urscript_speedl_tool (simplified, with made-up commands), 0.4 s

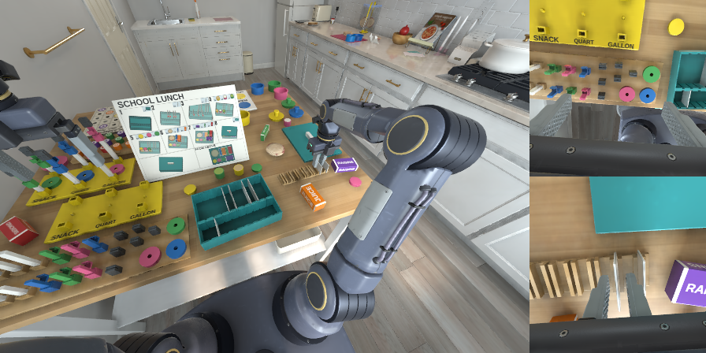R 215 499 509, 0 100 -1, 94 0 35, 20. L -395 246 242, 0 100 0, 95 0 32, 110. Base. Head -19 49. Camera 544, 0 75 66, 100 0 0

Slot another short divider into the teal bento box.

right: speedl(in_tool([0.000, 0.000, 0.000, 0.00, 0.01, 0.00]), a=5)
right: rq_move(223)
left: speedl(in_tool([0.000, 0.000, 0.000, 0.00, 0.00, 0.00]), a=5)
left: rq_move(0)
set_base([0.000, 0.000, 0.000])
set_head([0.00, 0.00])
